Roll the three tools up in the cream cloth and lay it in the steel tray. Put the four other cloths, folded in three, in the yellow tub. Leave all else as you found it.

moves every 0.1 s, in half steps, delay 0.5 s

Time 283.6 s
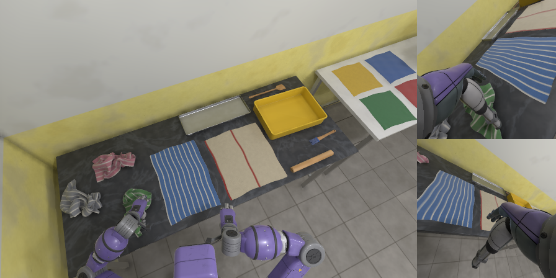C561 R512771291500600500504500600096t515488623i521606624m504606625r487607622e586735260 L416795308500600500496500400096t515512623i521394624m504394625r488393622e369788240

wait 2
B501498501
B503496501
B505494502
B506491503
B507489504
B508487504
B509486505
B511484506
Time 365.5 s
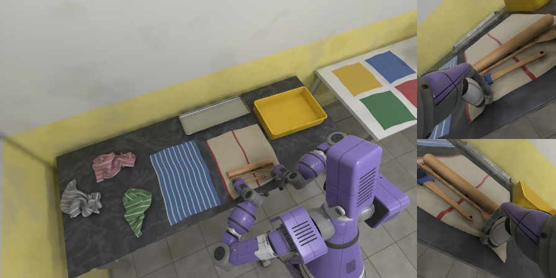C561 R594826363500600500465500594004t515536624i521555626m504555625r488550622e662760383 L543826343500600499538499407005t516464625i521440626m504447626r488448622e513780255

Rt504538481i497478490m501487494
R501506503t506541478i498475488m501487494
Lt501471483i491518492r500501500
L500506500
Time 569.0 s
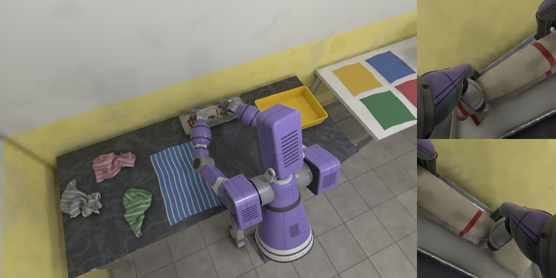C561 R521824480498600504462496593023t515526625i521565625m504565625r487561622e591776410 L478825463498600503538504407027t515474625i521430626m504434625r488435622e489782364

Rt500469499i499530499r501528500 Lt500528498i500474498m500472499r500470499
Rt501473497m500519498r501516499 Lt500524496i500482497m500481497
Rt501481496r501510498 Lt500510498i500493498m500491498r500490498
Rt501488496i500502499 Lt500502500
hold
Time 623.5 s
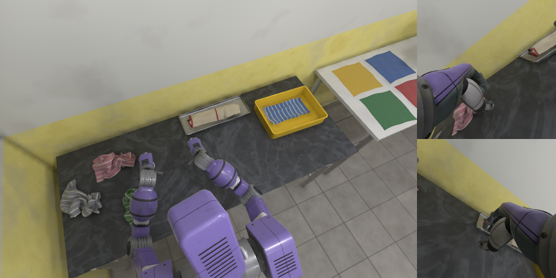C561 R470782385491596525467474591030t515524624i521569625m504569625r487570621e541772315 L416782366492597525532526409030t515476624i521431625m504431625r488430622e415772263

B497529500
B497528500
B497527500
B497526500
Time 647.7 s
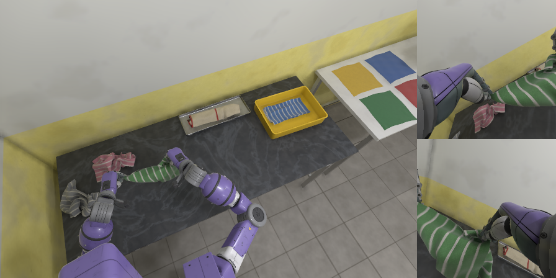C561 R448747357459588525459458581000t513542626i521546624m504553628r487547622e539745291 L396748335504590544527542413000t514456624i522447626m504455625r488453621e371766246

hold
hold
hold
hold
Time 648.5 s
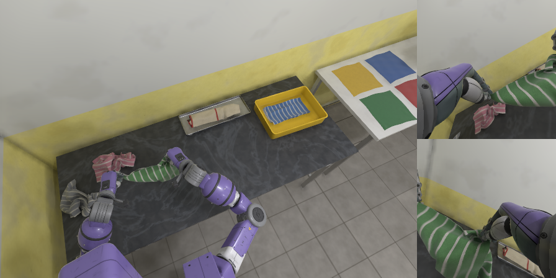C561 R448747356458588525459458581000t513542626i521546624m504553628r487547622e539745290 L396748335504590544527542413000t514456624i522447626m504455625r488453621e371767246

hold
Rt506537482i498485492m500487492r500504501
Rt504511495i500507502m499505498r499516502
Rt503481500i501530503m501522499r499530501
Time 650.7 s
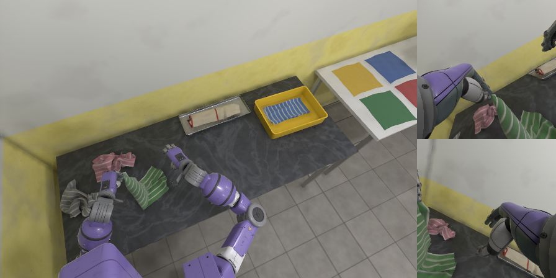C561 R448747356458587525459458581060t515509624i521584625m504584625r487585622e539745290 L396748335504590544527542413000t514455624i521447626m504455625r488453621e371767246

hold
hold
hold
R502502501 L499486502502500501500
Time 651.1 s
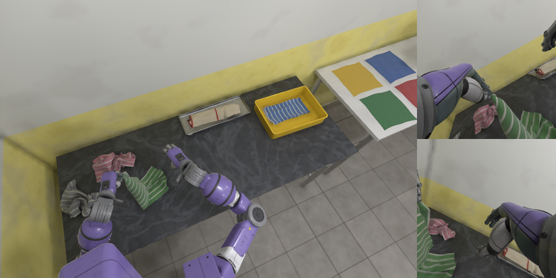C561 R448747356458587525459458581060t515509624i521584625m504584625r487585622e539745290 L396748335504590544527542413000t514455624i521447626m504455625r488453621e371767246

R504504499503500499500 L498470506506500502500
R509508499506500500500 L499454508508498503500
R510510497506498502500 L499444510509498505500
R514510497506498502500 L498432512511498506500e479452524
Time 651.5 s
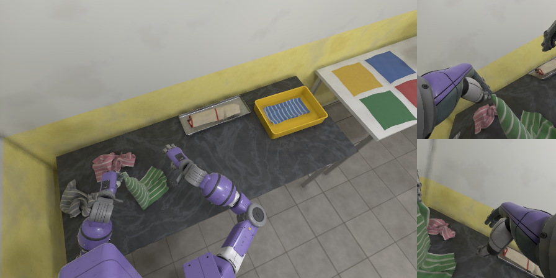C561 R448747356458587525459458581060t515509624i521584625m504584625r487585622e539745290 L396748335504590544527542413000t514455624i521447626m504455625r488453621e371767246

R514510497508498501500 L496428511511498506500e472444524
R512512496508498501500 L496426511513498507500e485450524
R512514496508498501500 L498428512513498507500
R514512497508498501500 L498424512513498507500
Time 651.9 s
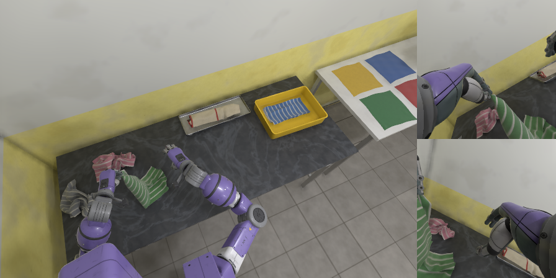C561 R450748356458587527458455579060t515509624i521584625m504584625r487585622e541746289 L396741337502588548527546415000t514455624i521447626m504455625r488453621e371763250

R514512497508498501500 L498426512511498506500e490448522
R513510498508498501500 L498428512511498506500e481438517
R511510498508498501500 L496430511512498508500e488446515
R510510495506498500500 L498434512511500506500e499458515
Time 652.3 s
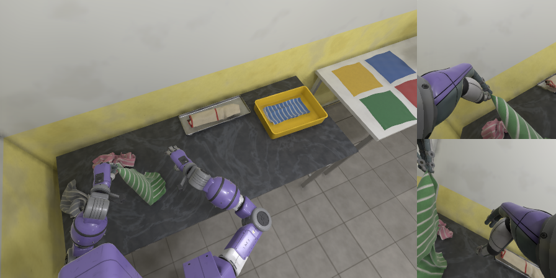C561 R452750356457585531458451576060t515509624i521584625m504584625r487585622e545746285 L395725339497583555525554420000t514454624i521447626m504455625r488453621e368752255

R511510498504498499500 L499444510509500505500
R509506499504500501500 L500456506508498503500
R505506498504500501500 L499470504506498502500
L499484504504500501500
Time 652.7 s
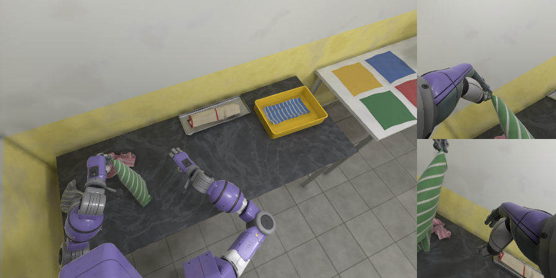C561 R455752355456583536457446572060t515509624i521584625m504584625r487585622e549745281 L394709342492579561524561425000t514454624i521447626m504455625r488453621e366740259

hold
hold
hold
hold
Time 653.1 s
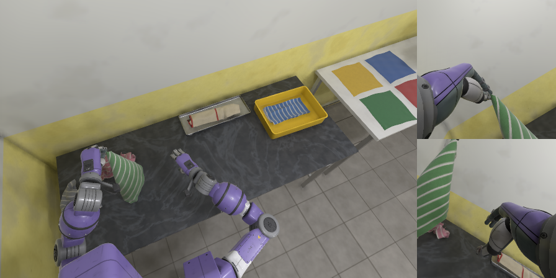C561 R457754355456581538457443570060t515509624i521584625m504584625r487585622e551745279 L394698344489575566523566429000t514454624i521447626m504455625r488453621e367735262

hold
hold
hold
hold
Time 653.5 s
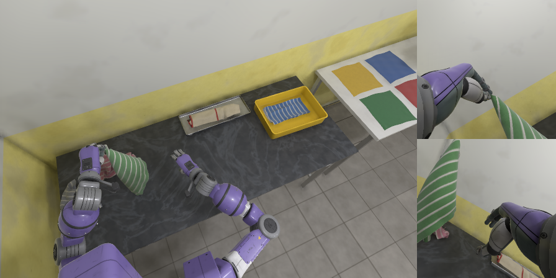C561 R457754355455581539456443569060t515509624i521584625m504584625r487585622e551745279 L393697345489574567522567429000t514454624i521447626m504455625r488453621e367734262

hold
hold
hold
hold
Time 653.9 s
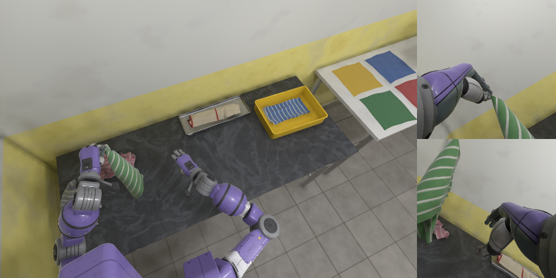C561 R457754355455581539456443569060t515509624i521584625m504584625r487585622e551745279 L393697345489574567522567429000t514454624i521447626m504455625r488453621e367734262

hold
hold
hold
hold
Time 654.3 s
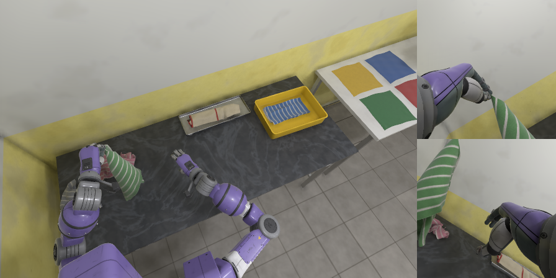C561 R457754355455581539456443569060t515509624i521584625m504584625r487585622e551745279 L393697345489574567522567429000t514454624i521447626m504455625r488453621e367734262

hold
hold
hold
hold
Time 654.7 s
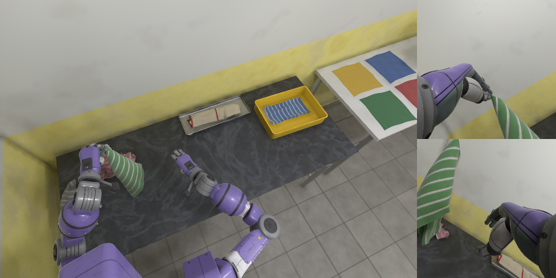C561 R457754355455581539456443569060t515509624i521584625m504584625r487585622e551745279 L393697345489574567522567429000t514454624i521447626m504455625r488453621e367734262

hold
hold
hold
hold
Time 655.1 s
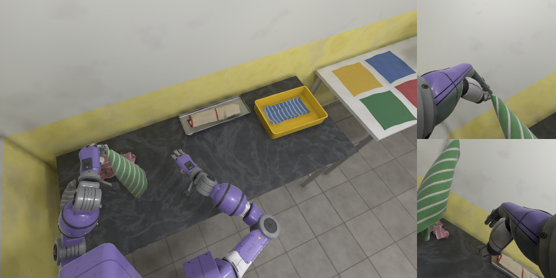C561 R457754355455581539456443569060t515509624i521584625m504584625r487585622e551745279 L393697345489574567522567429000t514454624i521447626m504455625r488453621e367734262

hold
hold
hold
hold
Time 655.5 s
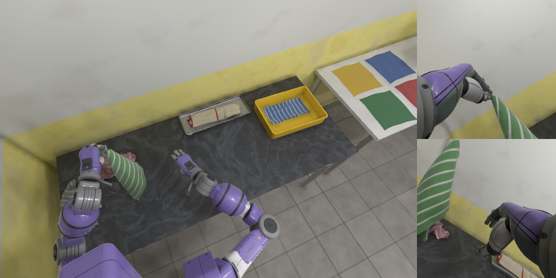C561 R457754355455581539456443569060t515509624i521584625m504584625r487585622e551745279 L393697345489574567522567429000t514454624i521447626m504455625r488453621e367734262

hold
hold
hold
hold
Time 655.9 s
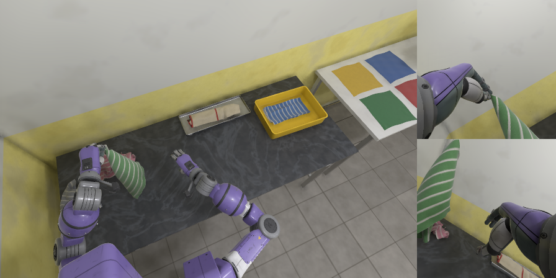C561 R457754355455581539456443569060t515509624i521584625m504584625r487585622e551745279 L393697345489574567522567429000t514454624i521447626m504455625r488453621e367734262

hold
hold
hold
hold
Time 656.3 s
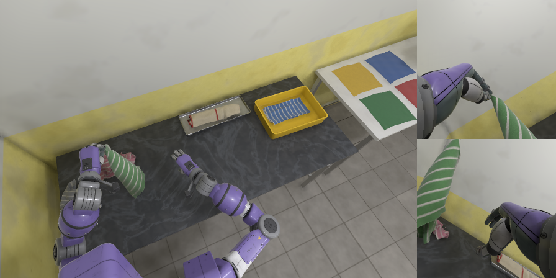C561 R457754355455581539456443569060t515509624i521584625m504584625r487585622e551745279 L393697345489574567522567429000t514454624i521447626m504455625r488453621e367734262

hold
hold
hold
hold
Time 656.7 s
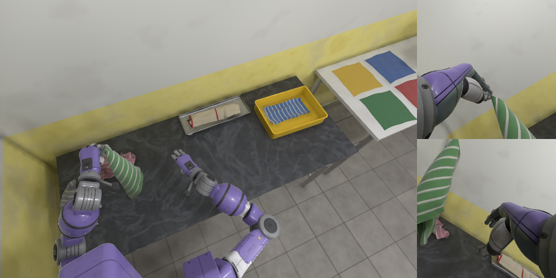C561 R457754355455581539456443569060t515509624i521584625m504584625r487585622e551745279 L393697345489574567522567429000t514454624i521447626m504455625r488453621e367734262

hold
hold
hold
hold
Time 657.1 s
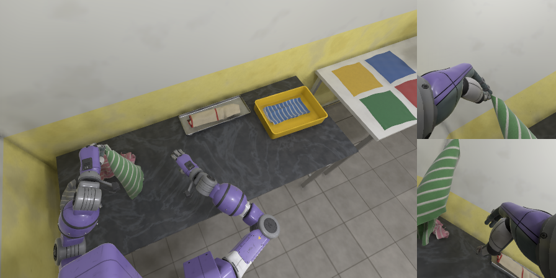C561 R457754355455581539456443569060t515509624i521584625m504584625r487585622e551745279 L393697345489574567522567429000t514454624i521447626m504455625r488453621e367734262

hold
hold
hold
hold
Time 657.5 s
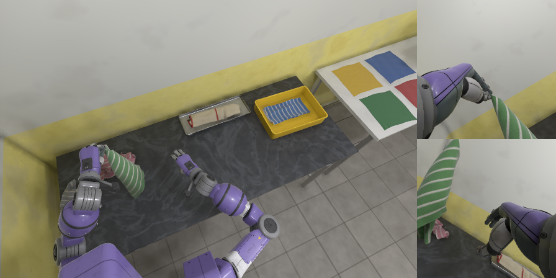C561 R457754355455581539456443569060t515509624i521584625m504584625r487585622e551745279 L393697345489574567522567429000t514454624i521447626m504455625r488453621e367734262

hold
hold
hold
hold
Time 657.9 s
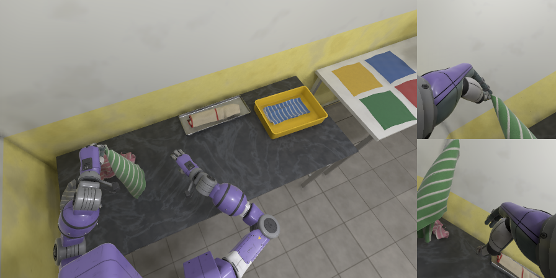C561 R457754355455581539456443569060t515509624i521584625m504584625r487585622e551745279 L393697345489574567522567429000t514454624i521447626m504455625r488453621e367734262

hold
hold
hold
hold
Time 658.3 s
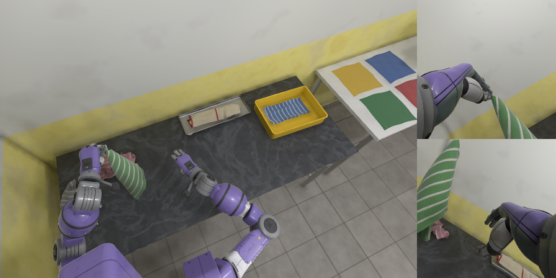C561 R457754355455581539456443569060t515509624i521584625m504584625r487585622e551745279 L393697345489574567522567429000t514454624i521447626m504455625r488453621e367734262

hold
hold
hold
hold
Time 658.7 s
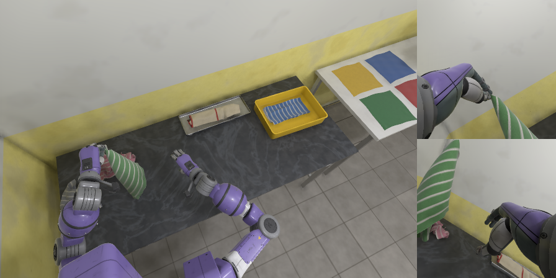C561 R457754355455581539456443569060t515509624i521584625m504584625r487585622e551745279 L393697345489574567522567429000t514454624i521447626m504455625r488453621e367734262

hold
hold
hold
hold
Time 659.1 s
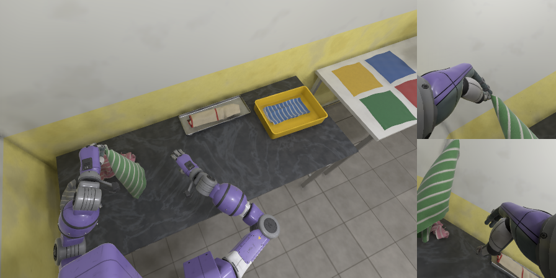C561 R457754355455581539456443569060t515509624i521584625m504584625r487585622e551745279 L393697345489574567522567429000t514454624i521447626m504455625r488453621e367734262

hold
hold
hold
hold
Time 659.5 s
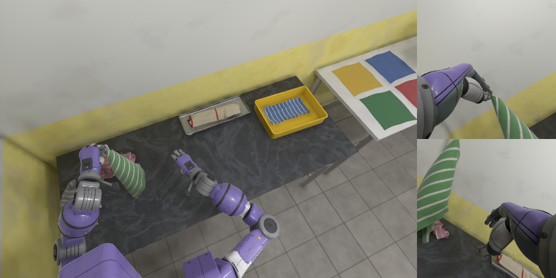C561 R457754355455581539456443569060t515509624i521584625m504584625r487585622e551745279 L393697345489574567522567429000t514454624i521447626m504455625r488453621e367734262

hold
hold
hold
hold
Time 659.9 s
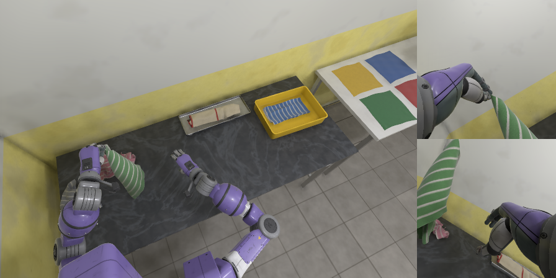C561 R457754355455581539456443569060t515509624i521584625m504584625r487585622e551745279 L393697345489574567522567429000t514454624i521447626m504455625r488453621e367734262

hold
hold
hold
hold
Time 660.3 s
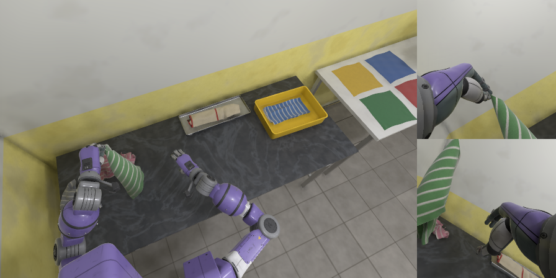C561 R457754355455581539456443569060t515509624i521584625m504584625r487585622e551745279 L393697345489574567522567429000t514454624i521447626m504455625r488453621e367734262

hold
hold
hold
hold
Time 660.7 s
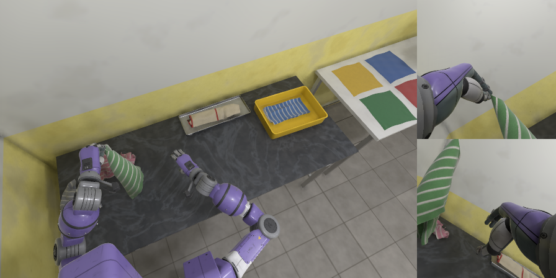C561 R457754355455581539456443569060t515509624i521584625m504584625r487585622e551745279 L393697345489574567522567429000t514454624i521447626m504455625r488453621e367734262

hold
hold
hold
hold
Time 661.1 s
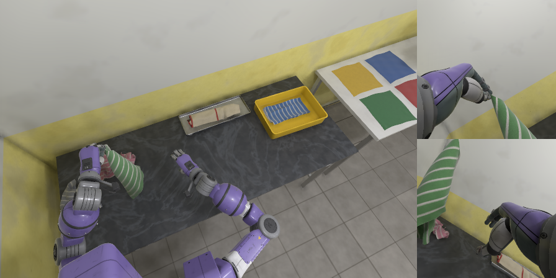C561 R457754355455581539456443569060t515509624i521584625m504584625r487585622e551745279 L393697345489574567522567429000t514454624i521447626m504455625r488453621e367734262

hold
hold
hold
hold
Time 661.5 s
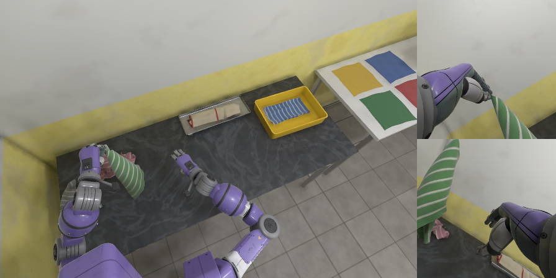C561 R457754355455581539456443569060t515509624i521584625m504584625r487585622e551745279 L393697345489574567522567429000t514454624i521447626m504455625r488453621e367734262

hold
hold
hold
hold
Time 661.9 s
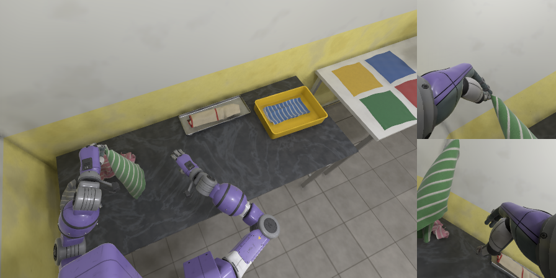C561 R457754355455581539456443569060t515509624i521584625m504584625r487585622e551745279 L393697345489574567522567429000t514454624i521447626m504455625r488453621e367734262

hold
R502500501498498499500 L501500496500504500500
R503500499497498501500 L502500494500508500500
R503500499497496501500 L501500490500514500500
R501502496497494501500 L502500488499518502500
R501502496496492501500 L505498487499522502500
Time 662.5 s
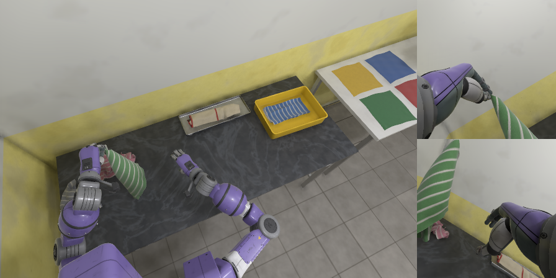C561 R457754355455581539456443569060t515509624i521584625m504584625r487585622e551745279 L393697345489574567522567429000t514454624i521447626m504455625r488453621e367734262

R501502496496492501500 L505500487500522500500
R503500497496492501500 L503500486500524500500
R501502496495492502500 L505500487500524500500
R501502496495494502500 L505498487500524500500
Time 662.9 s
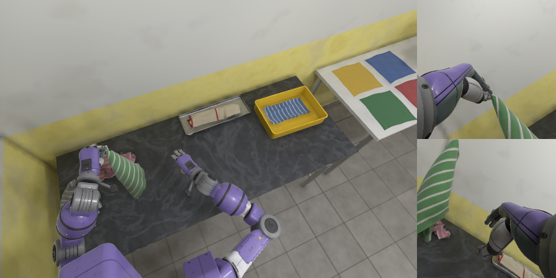C561 R457754354454581536455443569060t515509624i521584625m504584625r487585622e552743279 L394697343494574567516567428000t514454624i521447626m504455625r488453621e364736260

R501502496496494501500 L505500487500524500500
R501502496496492501500 L504500489500524500500
R501504498496492501500 L504500489500522500500
R501504498495492502500 L504500489500524500500
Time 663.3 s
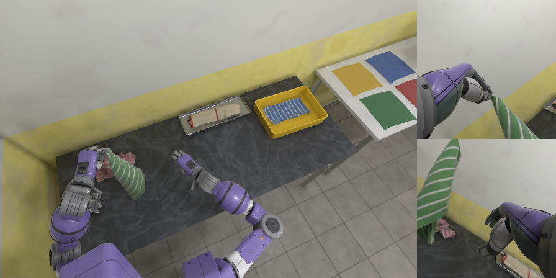C561 R458755353452582531451445568060t515509624i521584625m504584625r487585622e553740279 L395697341504574567504567426000t514454624i521447626m504455625r488453621e361737257

R501504498495492502500 L504500489499524502500t506466480
R501504496496492501500 L502500488499524502500
R501502498497492501500 L505500487500524500500
R499502497497492501500 L504500489500522500500
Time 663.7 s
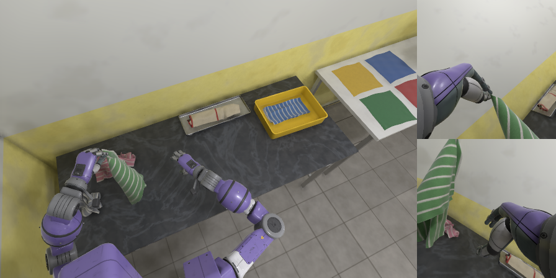C561 R458755352449582526448447567060t515509624i521584625m504584625r487585622e554738279 L397697338516574565491567426000t514454624i521447626m504455625r488453621e358739255

R499504497495494502500 L503500491500522500500
R500506500493494502500 L504498489502524501500
R500506500496492501500 L504500489502524501500
R498504499496492501500 L506500489500522500500
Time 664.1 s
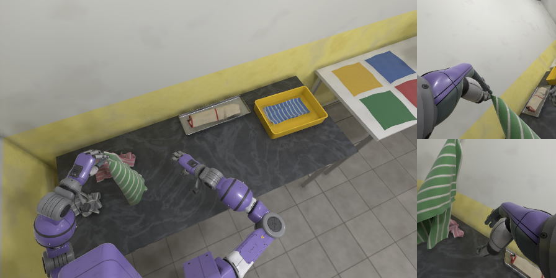C561 R458756351447583520445449566060t515509624i521584625m504584625r487585622e554737279 L398697335526574562477567429000t514454624i521447626m504454625r488453621e356739253

R498504499496492501500 L506500489500522500500
R496504499496492501500 L506500489502524501500
R496506499496492501500 L504502489499524502500
R496506499496492501500 L504502489499522502500
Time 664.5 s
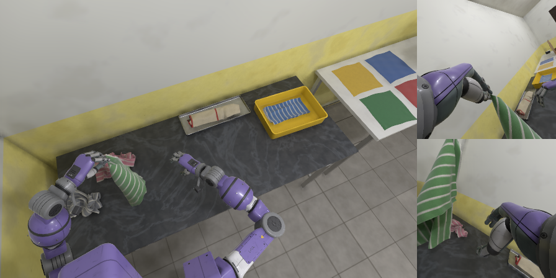C561 R458757351445582514442450565060t515509624i521584625m504584625r487585622e553738280 L399697332536574557465567435000t514454624i521447626m504454625r488453621e356739252

R496506499496492501500 L506500489502522501500
R495506496496494501500 L508502490502524501500
R494506498496494501500 L506502489500524500500
R494508498496492501500 L505504491500524500500
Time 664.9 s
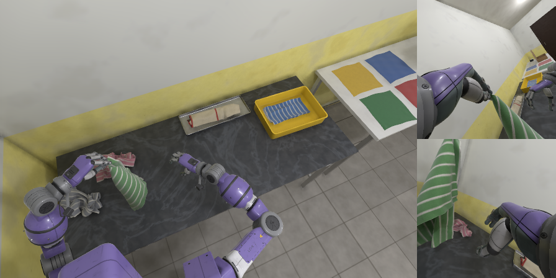C561 R457758350444583508439452563060t515509624i521584625m504584625r487585622e552740281 L401697330545574550454567442000t514454624i521447626m504454625r488453621e356738253

R494510498496492501500 L505504491500522500500
R494510498496492499500 L505502491500522500500
R494508498496492501500 L503502492501522503500
R494510498494492500500 L503504492501524503500
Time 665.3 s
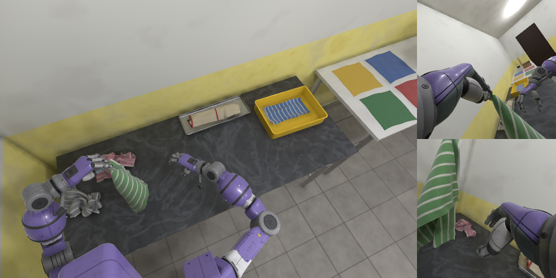C561 R456759350443582503436454561060t515509624i521584625m504584625r487585622e550742282 L402697327552574543444567451000t514454623i521447626m504454625r488453621e357738255

R492512497494492500500 L504508495500524500500
R492514499494492500500 L503510497500522500500
R494516500494492500500 L501514496499520502500
R494516500492490497500 L501528496499514502500
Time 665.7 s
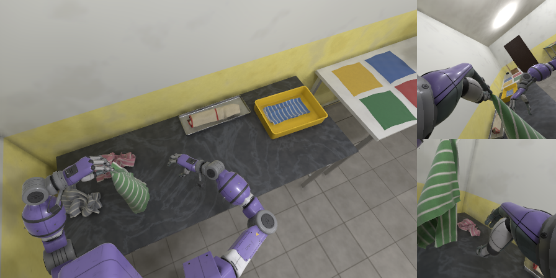C561 R455761349444582497432456558060t515509624i521584625m504584625r487585622e547744284 L404698325558574534437567461000t514454623i521447626m504454625r488453621e359736257

R494514500491490497500 L501540498500508500500
R494510500492492499500 L500540500500506500500
R496508499494494500500 L500526500
L500514500500502500500
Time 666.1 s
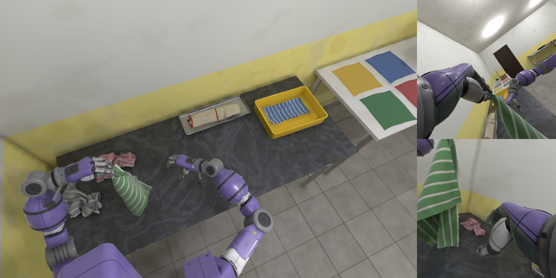C561 R453764349444582489428458556060t515509624i521584625m504584625r487585622e544747285 L404700323563574524431567473000t514453623i521447626m504455625r488453621e362733259

hold
hold
hold
hold
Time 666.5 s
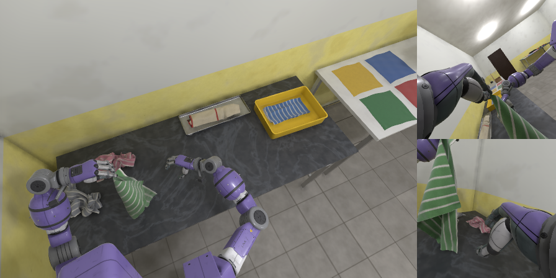C561 R452767348445582481425462554060t515509624i521584625m504584625r487585622e540748288 L405707323564574520429567478000t514453623i521447626m504455625r488453621e363738258

hold
hold
hold
hold
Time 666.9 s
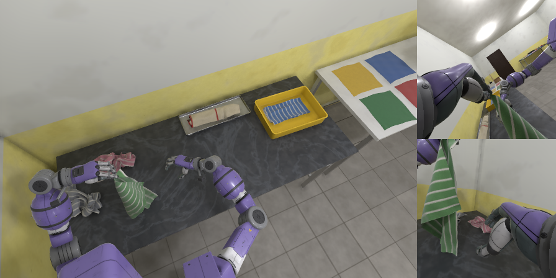C561 R452767348446582480424463553060t515509624i521584625m504584625r487585622e540748288 L405708323564574520429567478000t514453623i521447626m504455625r488453621e363738258

hold
hold
hold
hold
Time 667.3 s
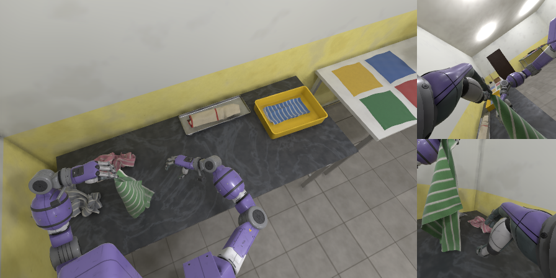C561 R452767348446582480424463553060t515509624i521584625m504584625r487585622e540748288 L405708323564574520429567478000t514453623i521447626m504455625r488453621e363738258

hold
hold
hold
hold
